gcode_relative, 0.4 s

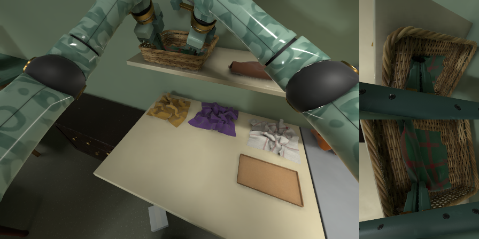R 675 16 1213, 58 18 -80, 81 -24 54, 2. L 711 145 1214, 52 -16 -84, 80 -24 54, 2. Base. Head 6 46. Camera 137 8 1404, 69 7 -72, 10 -99 0

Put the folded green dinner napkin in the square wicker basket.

T1 G91 G1 X-1.0 Y1.1 Z-0.9 A-0.1 B0.2 C0.0 S0.0
T2 G91 G1 X-0.7 Y0.1 Z-0.7 A0.0 B0.0 C0.0 S0.0
